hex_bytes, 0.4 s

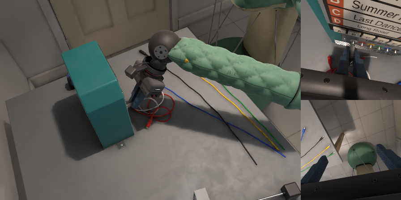R -163 503 960, 0 100 0, -30 0 95, 110. L -114 714 501, -50 83 -25, -44 0 90, 10. Camera 797, -7 81 58, 100 9 0

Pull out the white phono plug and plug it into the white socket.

7FB7FD7FE800800800000881800852800800800FFF
